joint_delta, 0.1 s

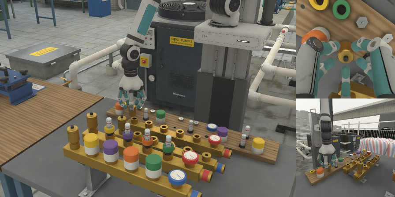R joints 29 52 100 1 28 -95, 523 -251 78, 0 1 -100, 41 91 0, 45, tips 0 -31 147, 29 -10 146, 18 25 146, -18 25 146, -29 -9 146. Torso joints 868. Base. Camera 1520 390 712, -78 -43 -45, -49 87 0

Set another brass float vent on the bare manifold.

R500517494500487500501t500500500i501500500m500500500r500500500l500499500 B500500500
